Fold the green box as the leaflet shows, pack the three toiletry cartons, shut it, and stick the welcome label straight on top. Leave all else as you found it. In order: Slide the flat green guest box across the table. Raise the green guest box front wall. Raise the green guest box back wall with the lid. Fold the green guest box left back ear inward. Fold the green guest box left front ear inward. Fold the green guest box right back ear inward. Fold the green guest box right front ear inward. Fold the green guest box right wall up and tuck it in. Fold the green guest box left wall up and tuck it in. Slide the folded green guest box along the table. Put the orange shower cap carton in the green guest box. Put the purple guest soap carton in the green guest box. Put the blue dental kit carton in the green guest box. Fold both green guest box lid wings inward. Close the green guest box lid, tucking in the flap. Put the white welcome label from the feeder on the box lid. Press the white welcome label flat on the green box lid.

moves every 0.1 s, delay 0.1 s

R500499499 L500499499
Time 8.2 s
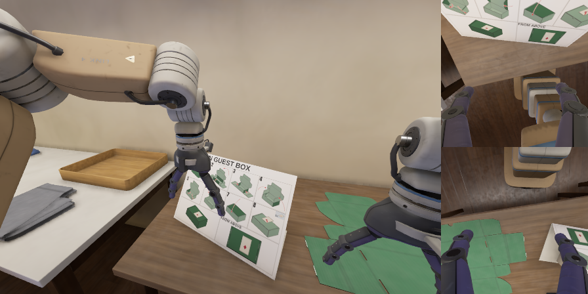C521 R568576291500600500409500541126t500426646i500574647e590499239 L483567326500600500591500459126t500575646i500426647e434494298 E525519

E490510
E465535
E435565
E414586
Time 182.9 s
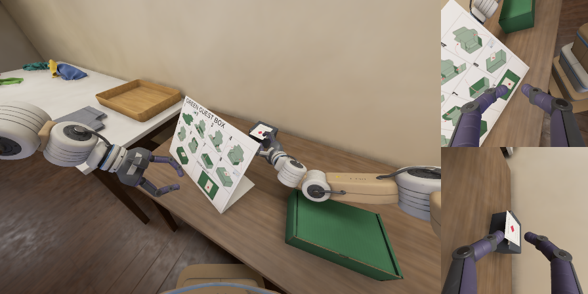C545 R547614375487526596524407529031t500475646i500523647e605572286 L469593308570571513481535408020t500519646i500482647e372538272 E500544

R499517530e473508508
R504507525e480502508
R507502521
R506500518
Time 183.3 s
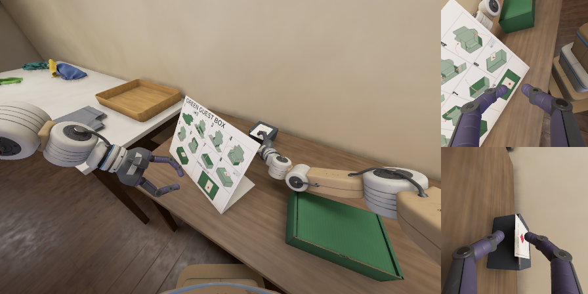C545 R546623388488526596524407528031t500475646i500523647e594576289 L469593308570571512481535408020t500519646i500482647e372538272 E500544

R504499511
hold
hold
hold
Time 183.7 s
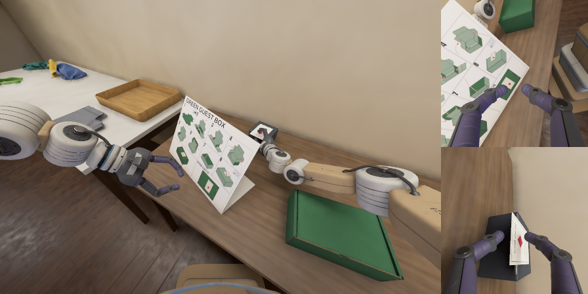C545 R547623394488526596524407529031t500475646i500523647e591576290 L469593308570571512481535408020t500519646i500482647e372538271 E500544

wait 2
Rt500505500i500495500
hold
Rt500505500i500494500
Rt500505500i500494500
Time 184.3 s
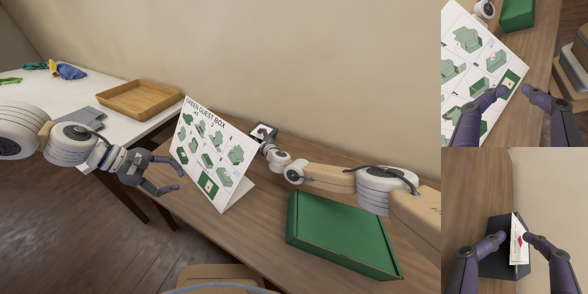C545 R547623393488526596524407529023t500480646i500520647e591576290 L469593308570571512481535408020t500519646i500482647e372538272 E500544

Rt500505500i500494500
Rt500505500i500494500
Rt500505500i500494500
Rt500505500i500494500
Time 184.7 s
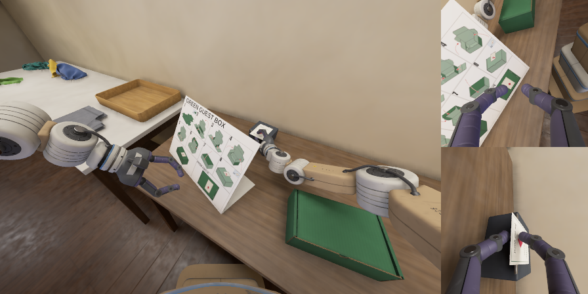C545 R547623393488526596524407529011t500485646i500513647e591576290 L469593308570571512481535408020t500519646i500482647e372538272 E500544

Rt500505500i500494500
Rt500505500i500494500
Rt500505500i500499500
Rt500502499i500496498
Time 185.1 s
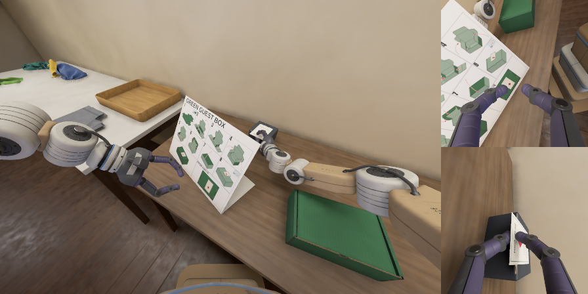C545 R547623394488526596524407529000t500491646i500508648e591576290 L469593308570571512481535408020t500519646i500482647e372538272 E500544

Rt500506497i500488494
Rt500510494i500481490
R498495496t500513493i500478488
R493488490t500513493i500478488
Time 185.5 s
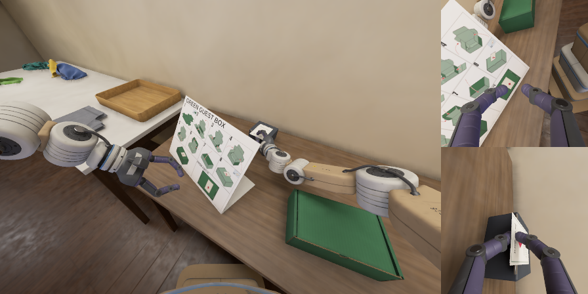C545 R547623394488526596524407529000t500493645i500507646e591576290 L469593308570571512481535408020t500519646i500482647e372538272 E500544

R489483484t500514492i500476487
R489478482t500513493i500477488
R493471483e513486502
R497461481i500478488e520480501
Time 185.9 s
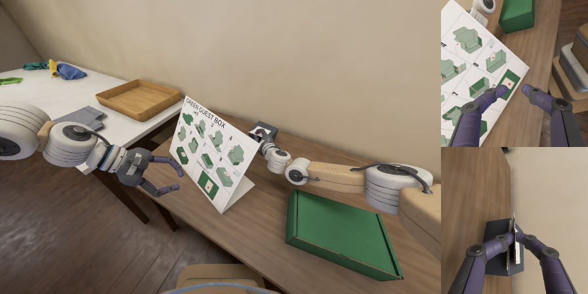C545 R543616388488527596524407529000t500494645i500505646e595574290 L469593307570571513481535408020t500519646i500482647e372538272 E500544

R501457473500495500500t500511494i500480489e532477494
R503460461500487500500t500513494i500478488e544477484
R504469450500479501500e551477473
R503479442500472501500e552478465
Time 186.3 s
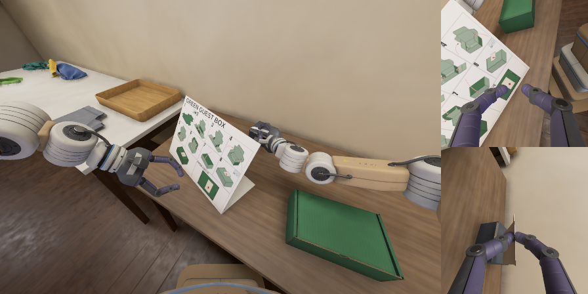C545 R543600375477527593520407532000t500494645i500505646e609564287 L469593307570571512481535408020t500519646i500482647e372538271 E500544

R501485440501469500500t500513493e547478461
R500490440500468500500
R500492452500474500500
R500496475500486501500
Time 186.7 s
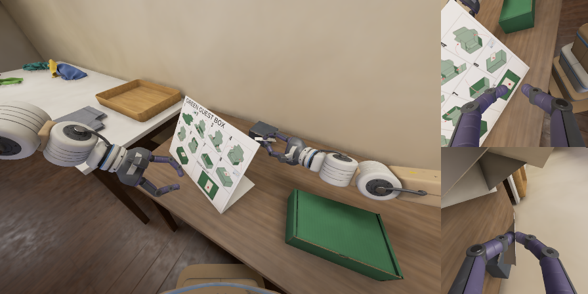C545 R543594351441527576506407537000t500494645i500505646e628556272 L469593308570571512481535408020t500519646i500482647e372538272 E500544

hold
Rt500510495i500481490
R500499499t500506497i500488494
Rt500504498i500491496 B499498498
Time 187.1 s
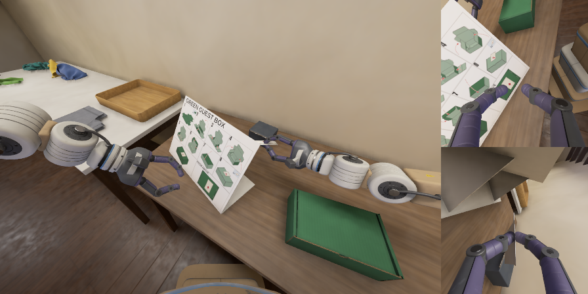C545 R542594347435526571504407537000t500494645i500505646e632554267 L469593308570571512481535408020t500519646i500482647e372538272 E500544

B494493493
Rt500505498 B488484486
B481475478
B475469471
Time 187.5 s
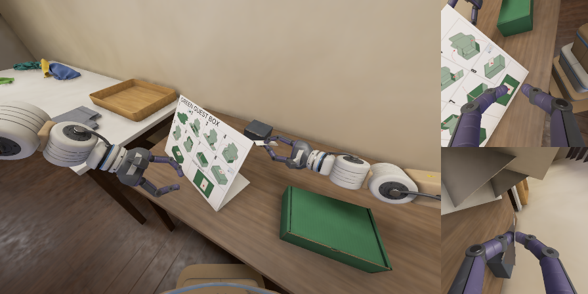C545 R543594346435526571503407537000t500493645i500505646e631554268 L469593307570570512481535408020t500519646i500482647e371538271 E500544

B470463464
B465457459
B462454456
B461452454
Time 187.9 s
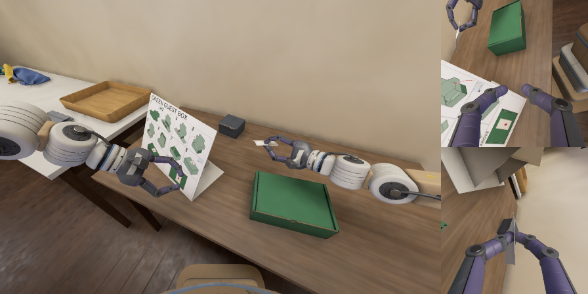C545 R543594346435526571504407537000t500493645i500505646e629554271 L469593307570571512481535408020t500519646i500482647e369538271 E500544

B461452454
B462453455
B464456458
B467460461
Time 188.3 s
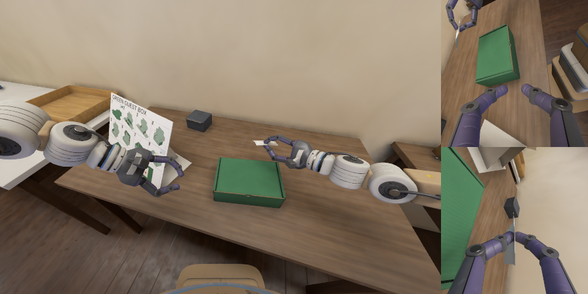C545 R542594347435526571504407537000t500493645i500505646e628554271 L469593308569571512481535408020t500519646i500482647e368538272 E500544

B472465467
B477471473
B483479480
B491488489
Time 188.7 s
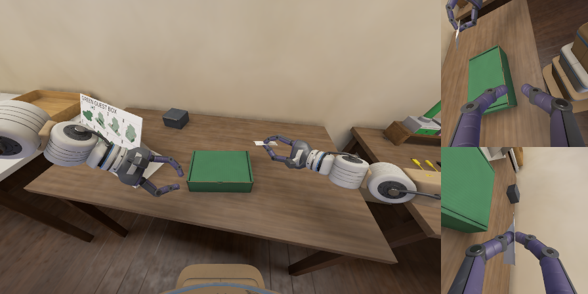C545 R542594347435526571504407537000t500493645i500505646e629554270 L468593308569571512481535408020t500519646i500482647e369539272 E500544

hold
hold
hold
hold
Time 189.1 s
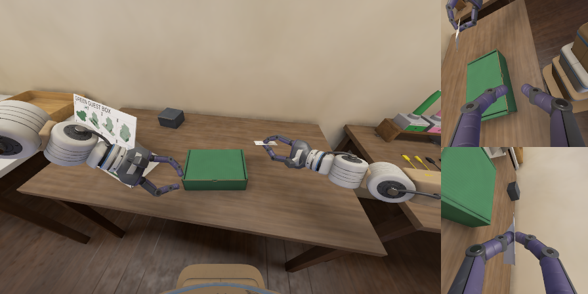C545 R542594347435526571504407538000t500493645i500505646e631554268 L468593308570571512481535408020t500519646i500482647e372539272 E500544

hold
hold
hold
R478500496500498500500 L502503522500497501500
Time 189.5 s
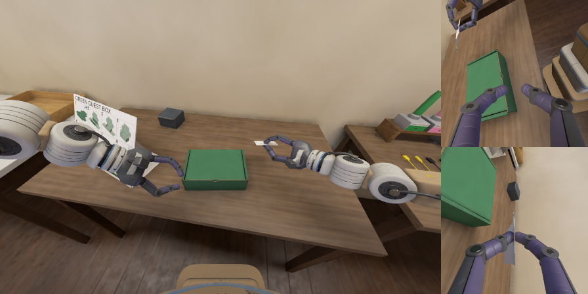C545 R542594347435526571504407537000t500493645i500505646e632554267 L469593308570571512481535408020t500519646i500482647e372538272 E500544

R456502492500496500500 L505506545500494502500
R445504491500496500500 L507508557499493502500
R446503490500496499500e469512531 L508508555500493502500
R445505489500496499500e467512530 L513509554500492503500
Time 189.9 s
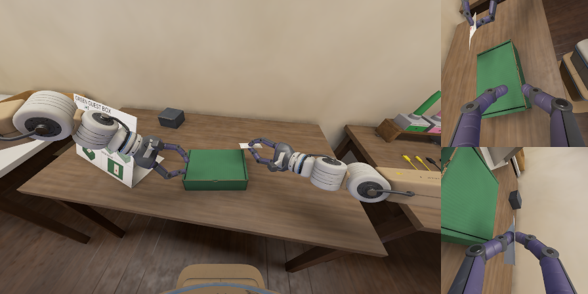C545 R525596344432526568502407538000t500493645i500505646e625558275 L471596326567572516487533407020t500519646i500482647e378539279 E500544

R448508490500496500500e464515527 L517510552500492503500
R455515491e464520521 L523512551500492503500
R464520493 L527512549501491502500
R480521495t500507497i500488495 L530512547501491502500
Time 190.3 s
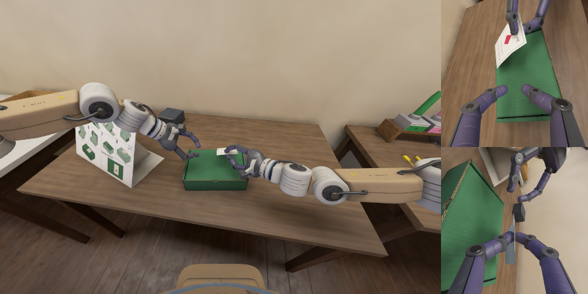C545 R505601340429527565500408538000t500493645i500505646e611565286 L479601348562575522495532405020t500519646i500482647e394540291 E500544

R492520495t500506498i500491496 L528511543500492502500
R499520493 L519506526
R501518492 L507501508501498501500
R500511494 L500499500
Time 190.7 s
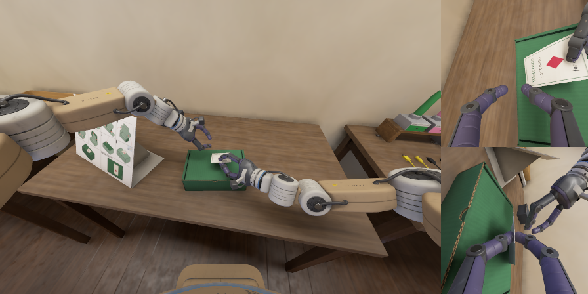C545 R501610338429527565500408538000t500493645i500506646e604572285 L487605363559577527502531405020t500519646i500482647e413542299 E500544

hold
hold
hold
hold
hold
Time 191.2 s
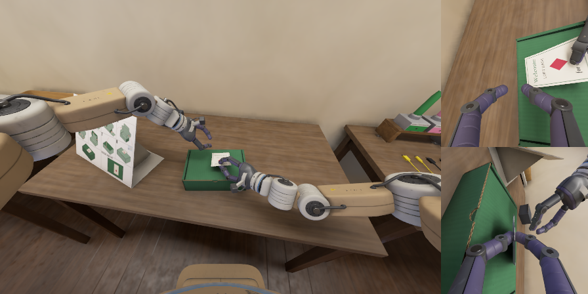C545 R501612338429527565500407538000t500493646i500506646e604575285 L488605363558577528503532405020t500519646i500482647e414542299 E500544

hold
hold
L500498498
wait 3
R500499497 L516509497e515503502
R499499496 L530519496
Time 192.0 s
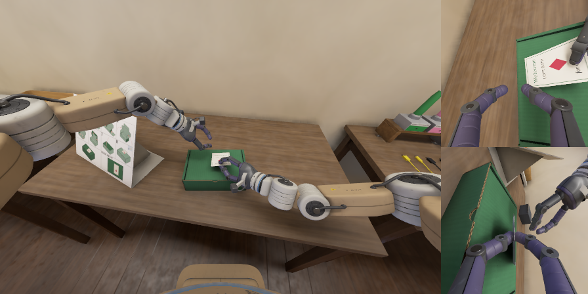C545 R501612338429527565500407538000t500493646i500506646e604575285 L488605363558576528503532405020t500519646i500482647e414542299 E500544

R500499497 L529521496
L518518496
L507515496
L502516495
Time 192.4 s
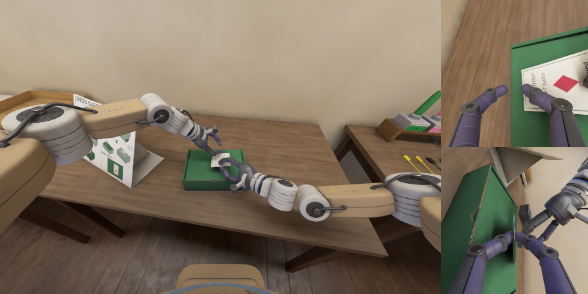C545 R501612337429527565500408538000t500493646i500506646e604575284 L498614362558577527502532405021t500519646i500482647e422546300 E500544

L501510496
Rt500507497i500489495
Rt500508496i500487494 L499502498t500504502
Rt500507497i500489495 Lt500505502
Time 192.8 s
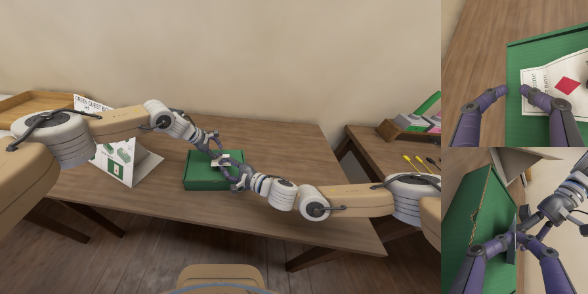C545 R501612337429527565500407538000t500493646i500506646e604575285 L499617361559576528503532405017t500516645i500482647e423549301 E500544

Rt500506497i500491496 Lt500506502
R499498499499500500500t500507496i500488494 Lt500507503
R499498500490500500500t500506497i500491495e501484508 Lt500508503
R499498501479499500500
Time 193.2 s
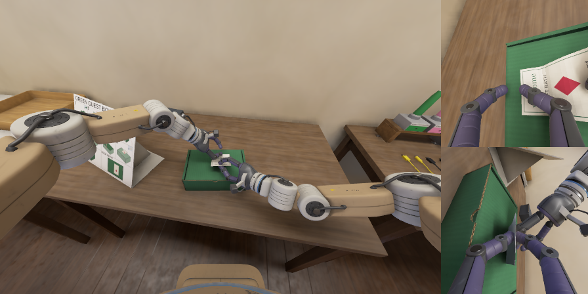C545 R501613337429528564500408540000t500493645i500505646e604575285 L499617361559576528503532405017t500516645i500482647e423549301 E500544

R500498503474500500500t500507497i500488495 Lt500509503
R500499503472500499500t500509496i500486493 L498501498
R501499504472500499500t500510495i500484492 L494495497t500509503
R501499505472500499500t500512494i500482490e489471514 L491489494t500509503
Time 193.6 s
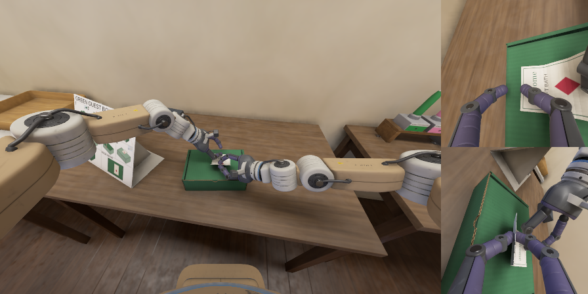C545 R501613338428549550500429570000t500493645i500505646e604564290 L499617361559576528503532405019t500518646i500482647e422549301 E500544

R500499504473500499500t500513493i500479488e484476514 L493491488
R499498502474500499500t500514493e485481511 L497498483t500499499
R500499500483500499500i500479488 L499506486t500495498
R500498500t500509496i500485493 L499509492t500494498
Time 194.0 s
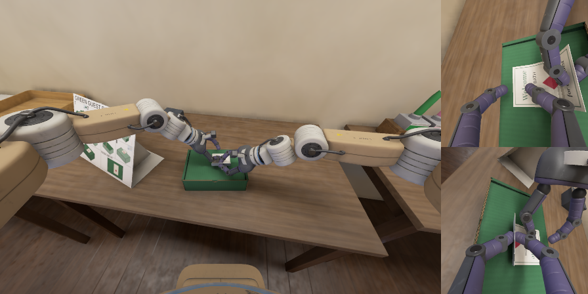C545 R501613339429564529500459591000t500494645i500505646e600554294 L497615356558576528503532405026t500524648i500482647e417548299 E500544

Rt500505498i500491496 L500507496
hold
hold
hold
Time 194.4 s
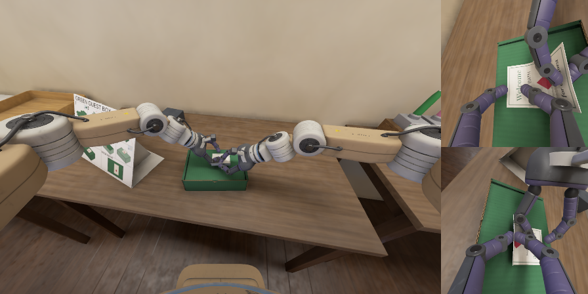C545 R501613340429565527499461592000t500493645i500505646e598553296 L497617355559576527503532405019t500517645i500482647e416549300 E500544

Rt500503499i500495498 Lt500502501
Rt500501500i500499500
Rt500498500i500502500 Lt500503502
Rt500496500i500504500
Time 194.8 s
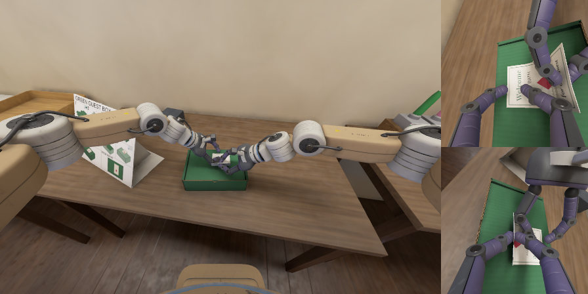C545 R501613340429565527499461592000t500493646i500506647e598553296 L497617355559576527503532405019t500517645i500482647e416549300 E500544

Rt500492500i500508500 Lt500504502
Rt500491500
Rt500492500
Rt500494500 Lt500504501
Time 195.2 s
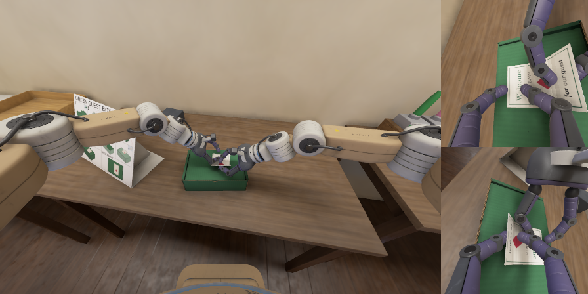C545 R501613340429565527499461592012t500484645i500513647e598553296 L497617356559576527503532405019t500518646i500482647e416549300 E500544

R500499498498500500500 Lt500505501
R500499498494500500500t500498501
R500498497491500500500t500499501 Lt500505502
R500497496490500500500
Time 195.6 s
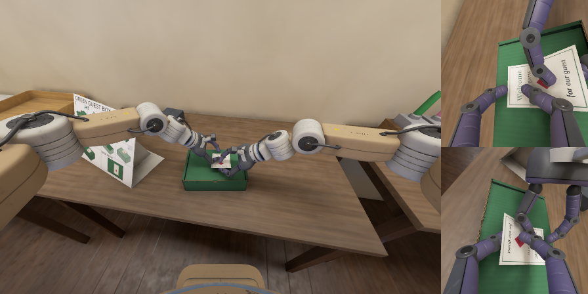C545 R501614339429567524499466594016t500481646i500514647e598552296 L497617355559576527503532405020t500519645i500482647e416549299 E500544

R499498496490500500500t500500501
R499498496489500500500
R499498496490500500500t500499501
R500498496490500500500
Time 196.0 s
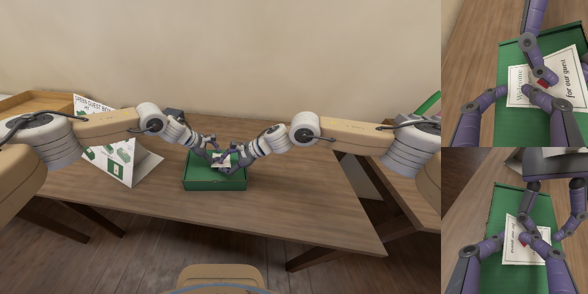C545 R501613338429569513500481598014t500483646i500514647e595551297 L497617355559576527503532405020t500519646i500482647e416549299 E500544

R500498497492500500500t500501500 Lt500505502
Rt500502499
R500499499
R500499500500500500500
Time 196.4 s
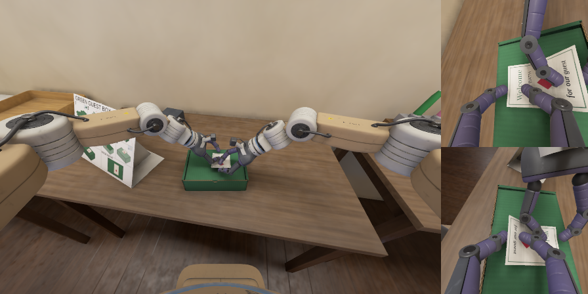C545 R501613337429570507499489599014t500484646i500514647e593551298 L497617356559576527503532405020t500518646i500482647e416549300 E500544

Rt500501500 Lt500506502
R500499499
R500499497
R500499495
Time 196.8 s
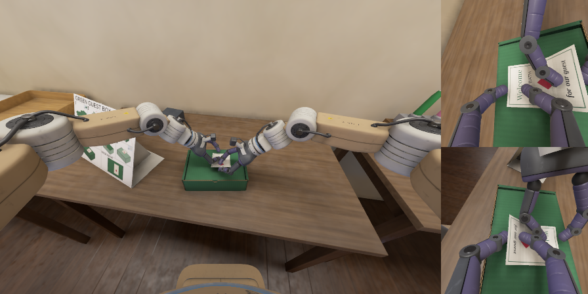C545 R501613337429570507499490599013t500485646i500514647e593551298 L497617356559576527503532405020t500519646i500482647e416549300 E500544

R500499494
R500499493
R500498490503500500500
R500497484508500500500e513500495
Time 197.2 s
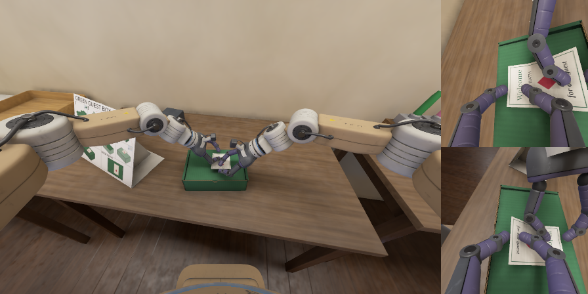C545 R501613335429570507500489599013t500485646i500514647e594551298 L497617356559576527503532405020t500519646i500482647e416549300 E500544

R500497480512500500500e517501493
R500497478515500500500 Lt500507503
R513493482512500500500
R537486491506499500500
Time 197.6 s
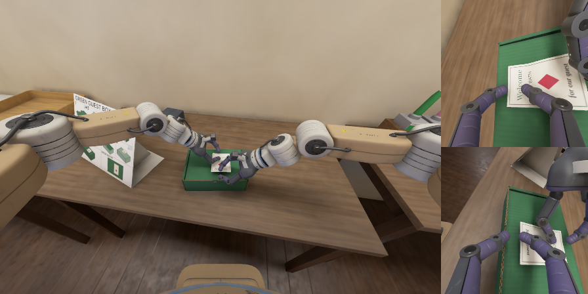C545 R501612328429568520499472596013t500485646i500514647e600552295 L497617356559576527503532405020t500519646i500482647e416549300 E500544

R553482500507498500500 Lt500507502
R557484506513495500500e545488468
R549488509519493498500e537493469 L502500498
R539492512523493497500e528498473 L506493497
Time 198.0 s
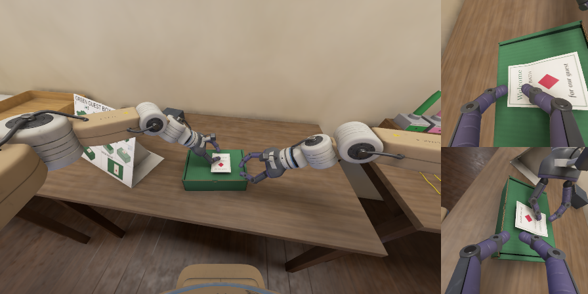C545 R522606329428564527495457590013t500485646i500514647e617549285 L496617356559576527503532405021t500519646i500482647e416549300 E500544

R531496512525493496500e522503476 L507491489t500506501
R528496512526493494500 L504494477t500501500
R527497512526494492500 L500502475t500495498e490501498
R524497512526495491500 L499509485
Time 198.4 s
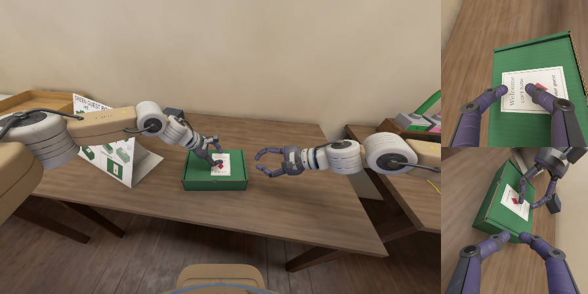C545 R536604334429557542483429568013t500485646i500514647e628548273 L499615349558577528503532405026t500525648i500482647e414548299 E500544

R525497512527496490500 L499509495t500496499
R525498512527496488500 L499505498
R520498510520497490500 L498499499
R509499505510499495500 L498492498t500501501
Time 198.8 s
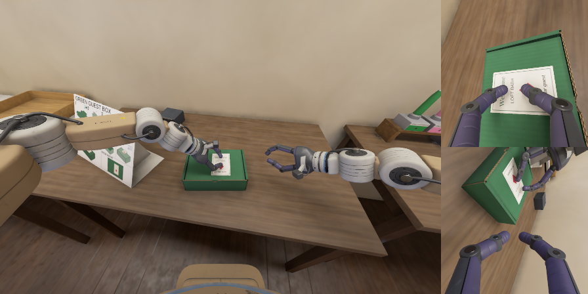C545 R547604341434548557468413537013t500485646i500514647e633551266 L499617347558576528503532405020t500518645i500482647e413549299 E500544

R501498501 L499489491
L499494479
L499502476
L499509485
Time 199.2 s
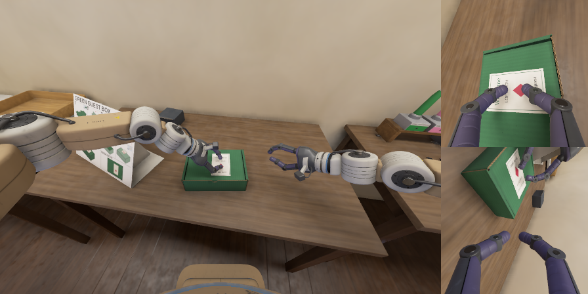C545 R548603341435547560466412532013t500485646i500514647e634551264 L499615342558577528503532405021t500519646i500482647e410548298 E500544

L500509494
hold
L498494500
L497479501
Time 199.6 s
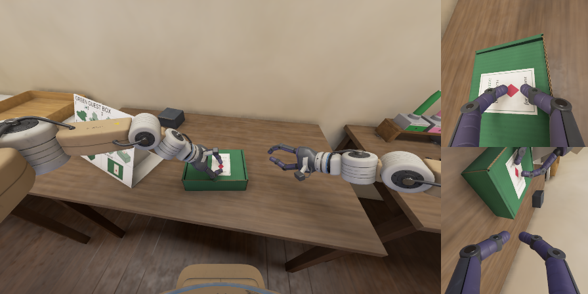C545 R548603342435547560466412532013t500485646i500514647e634551264 L499617340558576528503532405019t500517646i500482647e409551298 E500544

L489465505e492477499
R499498498 L474462511e484475496
L462465516e478477493
L456470519e477482489
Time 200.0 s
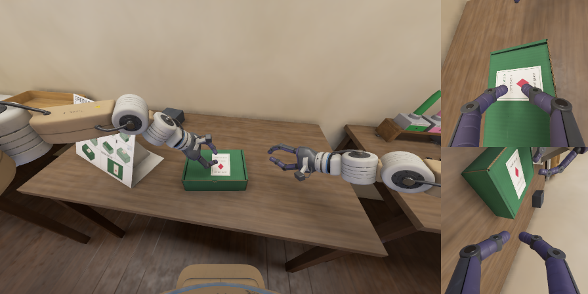C545 R548603341435547560466412532013t500485646i500514647e633551264 L492604343558576528503532405021t500519646i500482647e405543297 E500544

L455473521e480483490
L455474521
L464480515
L482489507
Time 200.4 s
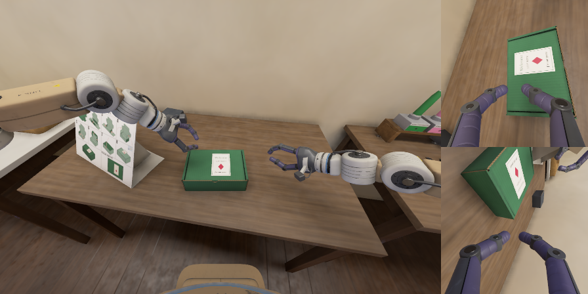C545 R548604341435547560466412532013t500485646i500514647e634551264 L474594352558576528503532405021t500519646i500482647e396536292 E500544

hold
hold
hold
hold
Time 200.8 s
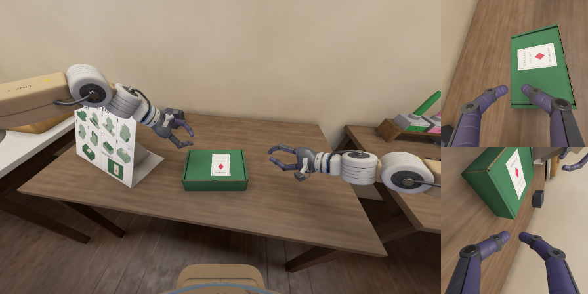C545 R548604341435547560466412532013t500485646i500514647e634551264 L471593353558576528503532405021t500519646i500482647e394535291 E500544

hold
hold
hold
hold
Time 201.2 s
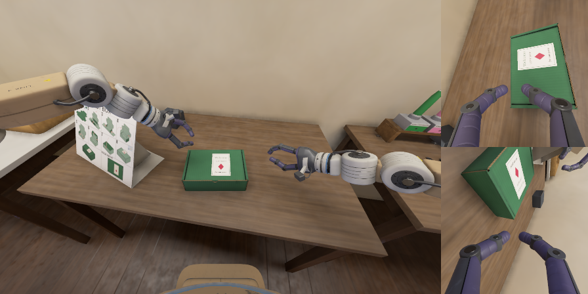C545 R548604341435547560466412532013t500485646i500514647e634551264 L471593353558577528503532405021t500519646i500482647e394535291 E500544

hold
hold
hold
hold
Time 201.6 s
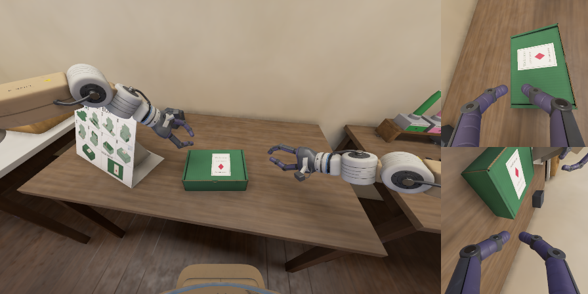C545 R548604341435547560466412532013t500485646i500514647e634551264 L471593353558577528503532405021t500519646i500482647e394535291 E500544

done
